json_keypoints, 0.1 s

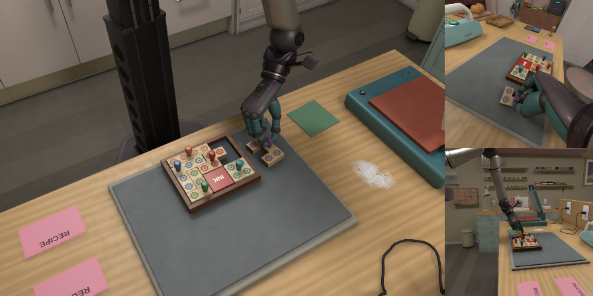R 571 -58 60, 43 -5 -90, -11 -99 0, 4, tips 15 32 124, 16 59 126, 6 44 74, -10 41 66, -22 39 59. Camera 968 -542 767, -49 42 -77, 65 76 0
{"arm": {"points": [519.6, -51.9, 167.9, 572.7, -45.9, 59.8, 570.0, -69.9, 59.8], "thumb": [15.0, 32.4, 124.4], "index": [15.7, 59.2, 125.7], "middle": [6.1, 43.8, 74.0], "ring": [-9.7, 40.7, 65.8], "little": [-21.5, 38.8, 59.4]}}

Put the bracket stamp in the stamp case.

{"arm": {"points": [520.0, -52.0, 168.4, 572.9, -48.1, 60.3, 570.6, -67.9, 60.3], "thumb": [16.1, 42.9, 121.4], "index": [17.7, 49.9, 122.6], "middle": [6.1, 43.7, 71.2], "ring": [-9.7, 40.7, 62.8], "little": [-20.5, 38.8, 57.5]}}
